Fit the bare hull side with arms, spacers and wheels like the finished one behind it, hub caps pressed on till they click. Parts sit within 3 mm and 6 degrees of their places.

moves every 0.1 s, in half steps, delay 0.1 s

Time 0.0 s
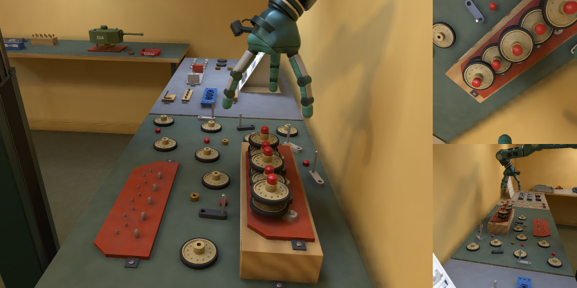C527 R526551406500600500596500527148t500416653i573542653m427542653e485473433

hold
B501500496
B505500486
B511500471
B516499457
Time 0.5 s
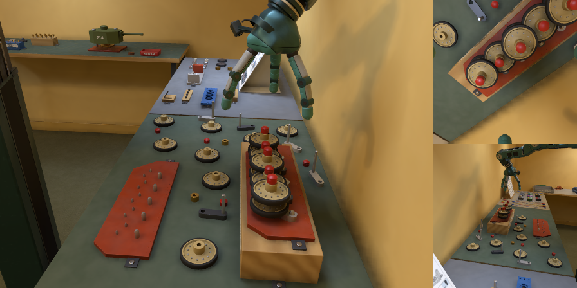C527 R526551401500600500597500523148t500416653i573542653m427542653e486473429

R503502497 B520499446
B523499438
R501502496 B525498433
B527498428
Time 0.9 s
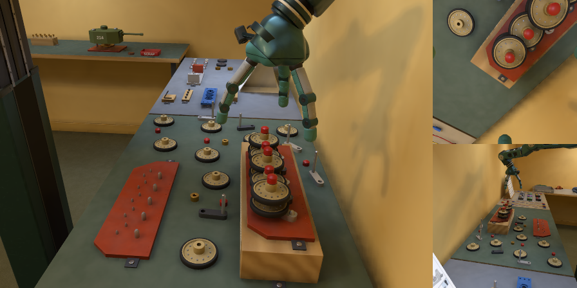C527 R523551377500600500600500505148t500416653i573542653m427542653e488473413

R496500499 B527498428
B526498431
B524498436
B521499444
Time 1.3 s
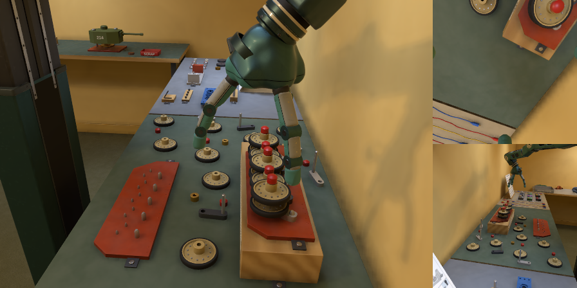C527 R513552351500600500599500483148t500416653i573542653m427542653e488473394

B517499455
R499498502 B513499466
B508499478
R500498504
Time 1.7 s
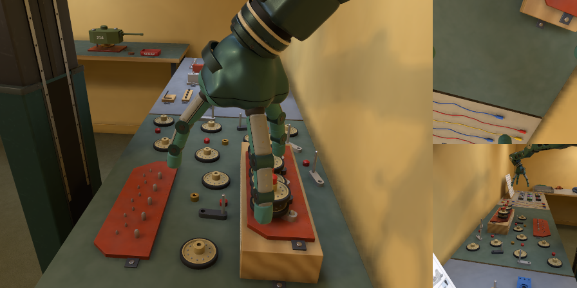C527 R507552339500600500596500472148t500416653i573542653m427542653e486473384

R500498504
hold
hold
hold
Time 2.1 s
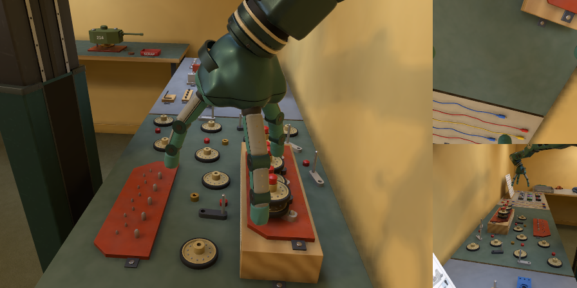C527 R507551340500600500596500472148t500416653i573542653m427542653e486473385

R503502499 B500500500
R509504505500494500500t500506500i495497500m505497500
R515506512500490500500t500512500i490494500m510494500
R519506513500488500500t500511500i490494500m510494500
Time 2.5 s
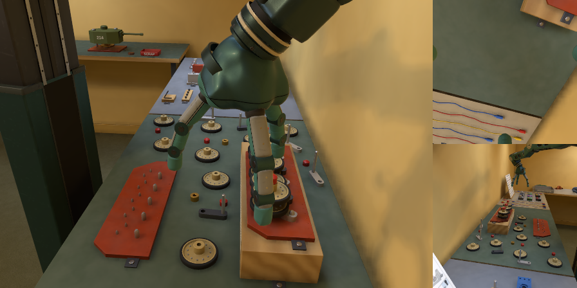C527 R509552341500600500597500476139t500422653i567539653m433539653e487473385

R519508513500488500500t500509500i491495500m509495500
R512506509500492500500t500506500i491495500m509495500
Rt500505500i491495500m509495500
Rt500505500i491495500m509495500
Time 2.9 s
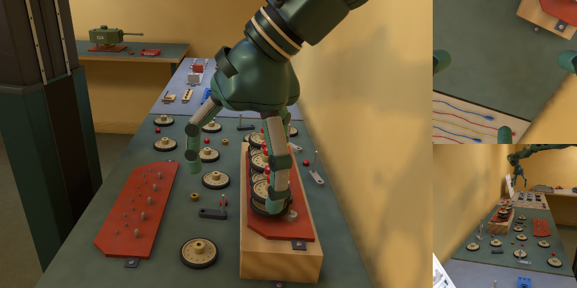C527 R511553343500600500598500482114t500433653i555532653m445532653e489474387

Rt500507500i491495500m509495500
Rt500508500i490494500m510494500
Rt500508500i490494500m510494500
Rt500508500i490494500m510494500
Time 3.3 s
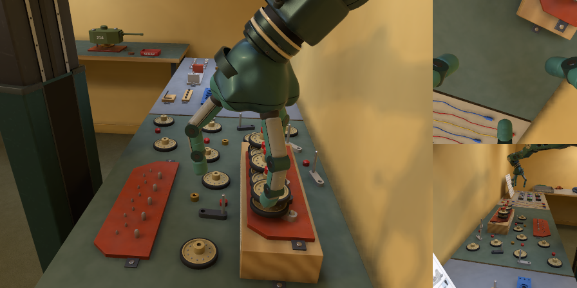C527 R511553342500600500598500482090t500442653i544525653m456525653e489474387

Rt500508500i490494500m510494500
Rt500508500i489494500m511494500
Rt500510500i489494500m511494500
Rt500512500i489494500m511494500
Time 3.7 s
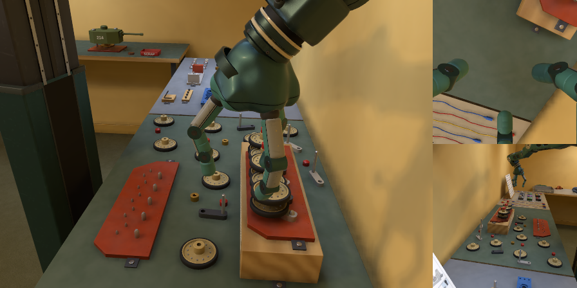C527 R511553342500600500598500482064t500453653i532518653m468518653e489474387

Rt500512500i489493500m511493500
Rt500513499i488493499m512493499
Rt500513499i494497499m506497499
Rt500513500i495497500m505497500
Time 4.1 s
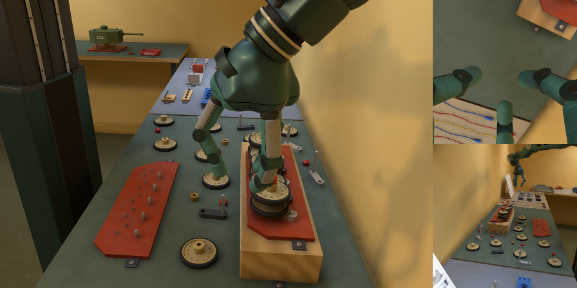C527 R511553342500600500598500482033t500469652i519511652m481511652e489474387

Rt500512500i497498500m503498500
Rt500501500i497498499m503498499
Rt500504498i491495497m509495497
Rt500501500i499500500m501500500
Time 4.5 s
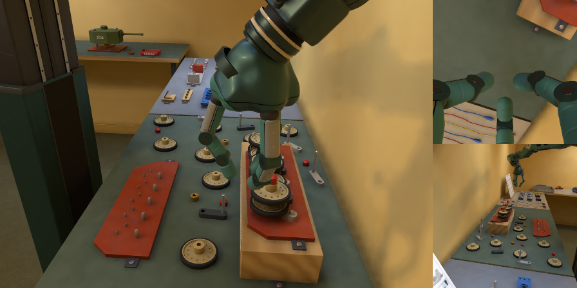C527 R511553342500600500598500482021t500477652i515508652m485508652e489474387

R506502502500498500500t500505499i497498499m503498499
R513504505501494498500t500508497i493496496m507496496
R523508506501488496500t500502501i503502501m497502501
R533512510500484494500i505503502m495503502
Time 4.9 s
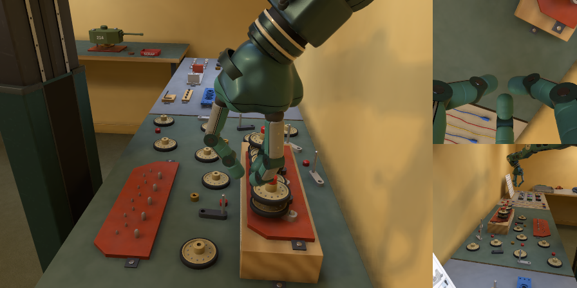C527 R514554343501600501599499487009t500484650i510506650m490506650e490477388

R541518517500480494500
R550518521501474492500e512536526
R556522527502470490500e512546530
R562522534500466489500e517548534
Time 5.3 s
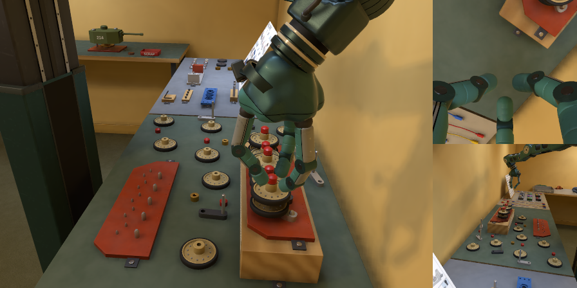C527 R525558348507600502600493505020t500482653i516509652m484509652e493484393

R563524543500462489500
R563524549500458489500
R562524557500454489500
R558522567499450491500
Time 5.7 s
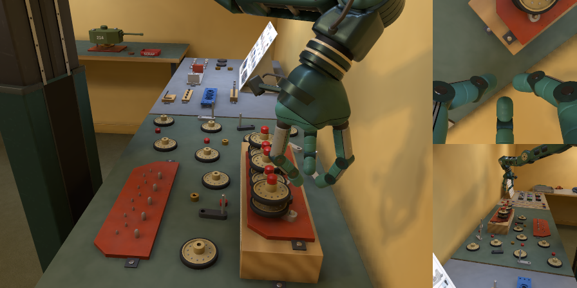C527 R539563359514599506592485536020t500482653i516509652m484509652e496497403

R556522574499448491500
R549522580497448490500
R539518585496446492500
R527516587496444494500
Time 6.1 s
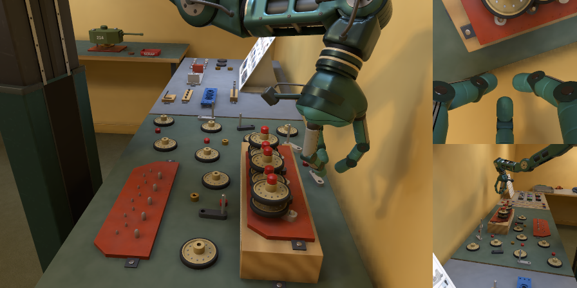C527 R549568376516598510569481570020t500482653i516509652m484509652e495511416

R520512589494444493500
R510508589493446495500
R502504586491448497500
R493502583491448497500
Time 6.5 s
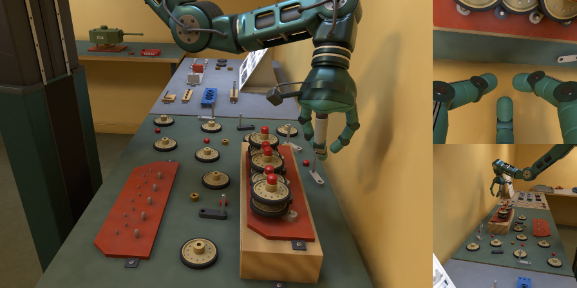C527 R552570396515598511534485593020t500482653i516509652m484509652e490525430

R485500580491450497500
R479496573488452498500
R473494567488454498500
R470492559488458498500
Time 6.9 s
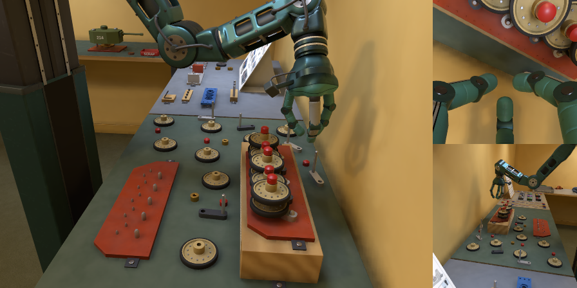C527 R548569412513599507497493600020t500482653i516509652m484509652e480535441

R470490551487462500500
R469488544489466500500
R469488538490470498500
R474490531490476498500
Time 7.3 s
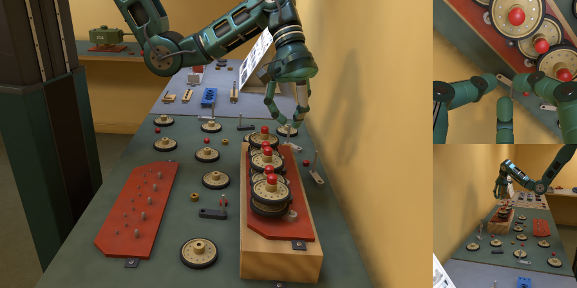C527 R541567422513599501470503596020t500482653i516509652m484509652e470541447

R476490525492480499500
R480492520494484500500
R484494513496486500500
R491496507497492501500
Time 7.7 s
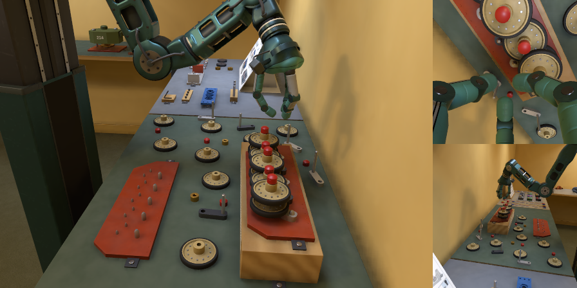C527 R536565427514599497458508590020t500482653i516509652m484509652e465543449

R496496505498496499500
hold
hold
R506506502501500503500
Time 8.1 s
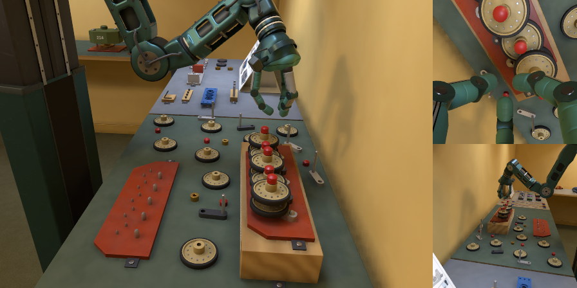C527 R536564427514599496456509589020t500482653i516509652m484509652e464544450

R514514507502500507500
R529526515503498510500
R541538522504494512500
R553550530502490511500
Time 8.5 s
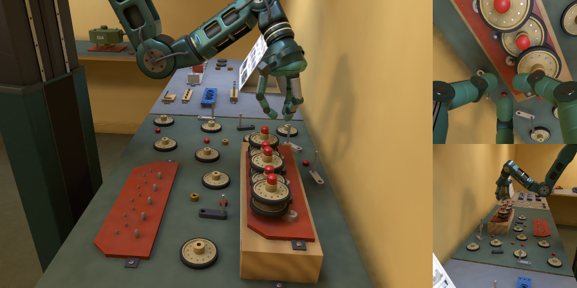C527 R541570430507600499454504589020t500482653i516509652m484509652e470541450

R559558537502486507500
R562560540500484500500
R562562540498482493500
R563562538498484489500
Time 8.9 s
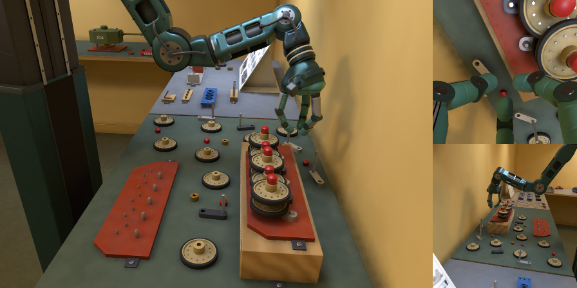C527 R554583439505600499444503583020t500482653i516509652m484509652e477538453

R559560537499490487500
R552550532500494489500
R543542527499498491500
R529528519500500494500
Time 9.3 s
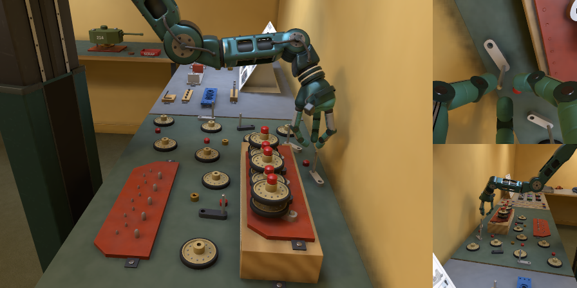C527 R566595446511599499440508580020t500482653i516509652m484509652e483534456

R515516510
R507506505
R502502501501500498500
hold
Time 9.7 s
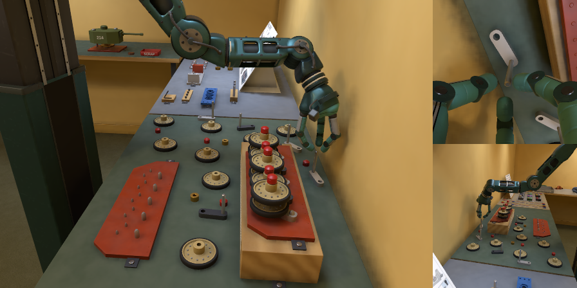C527 R568597447513599499440509580020t500482653i516509652m484509652e485532457

hold
R499510502
R499522504
R499526502
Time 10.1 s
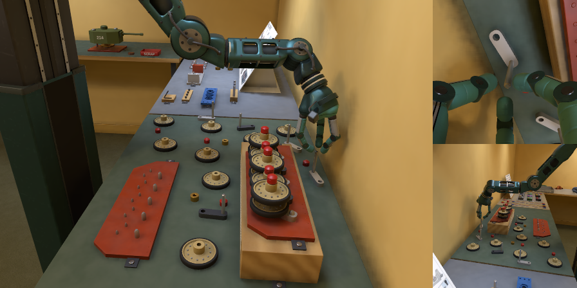C527 R568600448513599499440509580020t500482653i516509652m484509652e485532457

R500526500t500504499i498499500m502499500
R502520501t500506499i496498500m504498500
R502510501t500505500
Rt500504500i496498500m504498500
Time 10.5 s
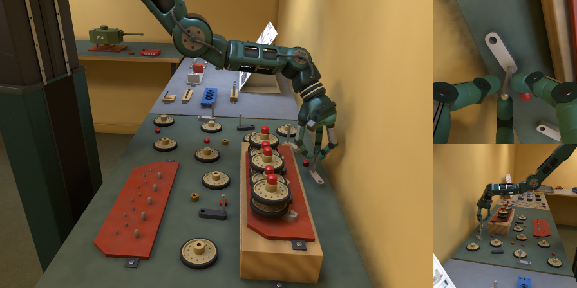C527 R568604448513599499440509580012t500487652i513508652m487508652e487531457

Rt500504500i496498500m504498500
Rt500505500i496498500m504498500
Rt500504500i496498500m504497500
Rt500500499i499499499m502499499
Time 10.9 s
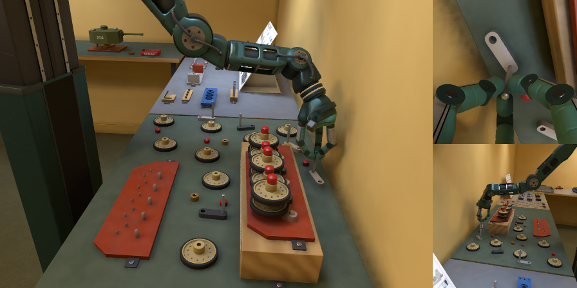C527 R569604448513599499440509580005t500491653i510506653m490506653e487531457

Rt500504497i494496496m507496496
R500496500t500508495i489493493m512493492
R500488500t500510494i486492491m514492491
R500484500t500510495i487492492
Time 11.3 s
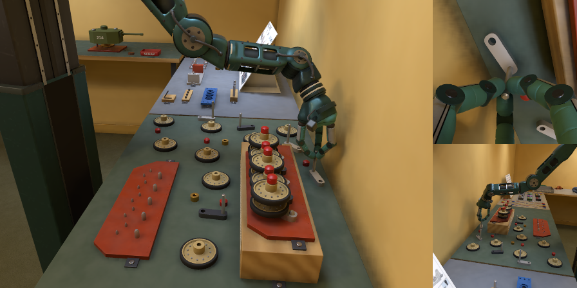C527 R568603448513599499440509580003t500492651i509505652m491505652e486531457

R500484500
R500482500t500509496m513493492
R500484500
R500492500
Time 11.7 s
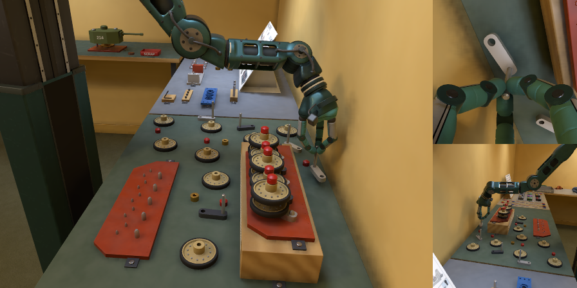C527 R568599448513599499440509580003t500492652i509505652m491505652e485532457

hold
hold
R500494511500508500500
R500488523503518499500
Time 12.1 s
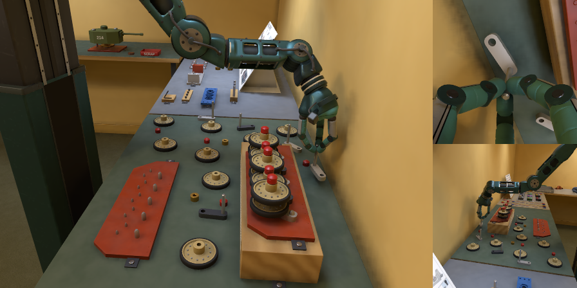C527 R568599448513599499442509581003t500492652i509505652m491505652e486532457

R501486532504522500500
R501486537504526501500
R499480549506536500500
R495476558508546501500
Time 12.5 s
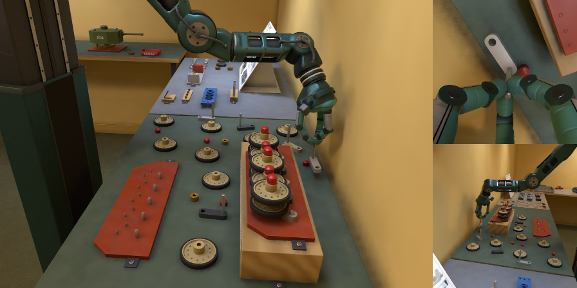C527 R568595457514599500461505592002t500494651i509505652m490506652e490528462

R492476563508550501500
R490476562508552501500t500504497i487493492
R487480559508552501500i487493492m514493492
R484484554510552502500i487493492m514493492
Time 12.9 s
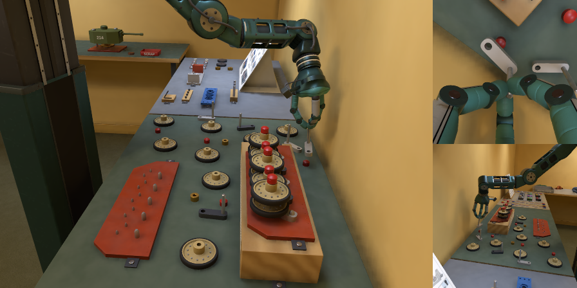C527 R566590471514599501499499600001t500495650i509505652m490506652e496520470

R481490546510552502500t500504498i486493492m514493492
R480494537508552501500i486494492m515493491
R479498528508552501500i486494492m515493491
R479500522510552502500i486494492m515494491
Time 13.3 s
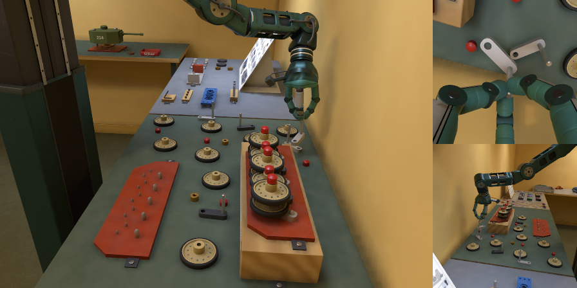C527 R562589480514599502538493592001t500495650i509505652m490506652e500514474

R481504512510552502500t500503498i486494492m515494491
R482508504508552501500i486494491m515494491
R484510498508552501500i485494491m515494491
R487510495508552501500i485495492m515494492
